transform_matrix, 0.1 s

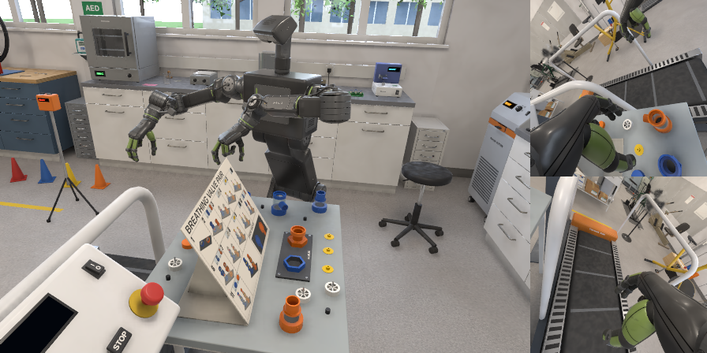R 454 -364 181, 1 3 -100, 99 -15 1, 64, tips 15 7 124, 24 86 126, 6 86 125, -10 41 66, -22 39 59. L 357 -26 210, 0 1 -100, -75 66 1, 70, tips 15 -5 124, 24 -89 125, 6 -89 125, -10 -40 66, -22 -39 59. Base. Camera 1301 667 692, -78 -45 -43, -51 86 3
right matrix: 0.151 0.988 0.015 0.454 0.988 -0.151 0.031 -0.364 0.033 0.010 -0.999 0.181; gripper: 0.064; thumb: 0.015 0.007 0.124; index: 0.024 0.086 0.126; middle: 0.006 0.086 0.125; ring: -0.010 0.041 0.066; little: -0.022 0.039 0.059
left matrix: -0.656 -0.755 -0.001 0.357 -0.755 0.656 0.007 -0.026 -0.004 0.005 -1.000 0.210; gripper: 0.070; thumb: 0.015 -0.005 0.124; index: 0.024 -0.089 0.125; middle: 0.006 -0.089 0.125; ring: -0.010 -0.040 0.066; little: -0.022 -0.039 0.059
base: 0.000 0.000 0.000

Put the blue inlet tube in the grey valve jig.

right ring: -0.010 0.041 0.065; little: -0.021 0.039 0.059
left matrix: -0.793 -0.609 -0.001 0.340 -0.609 0.793 0.008 -0.011 -0.004 0.007 -1.000 0.164; thumb: 0.015 -0.004 0.124
